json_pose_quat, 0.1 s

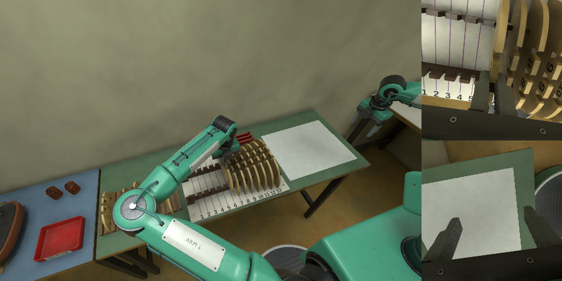R 493 -411 980, 0 0 -100, -100 1 0, 82. L 551 224 949, 0 0 -100, -1 -100 0, 8. Base. Camera 106 392 1646, 63 -17 -76, -31 -95 -5
{"right": {"position": [0.493, -0.411, 0.980], "rotation": [0.001, 0.704, -0.711, -0.001], "gripper": 0.082}, "left": {"position": [0.551, 0.224, 0.949], "rotation": [0.000, 1.000, -0.006, -0.002], "gripper": 0.008}, "base": [0.000, 0.000, 0.000]}

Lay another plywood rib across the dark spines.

{"left": {"position": [0.551, 0.224, 0.934], "rotation": [0.001, 1.000, -0.006, -0.002], "gripper": 0.006}}
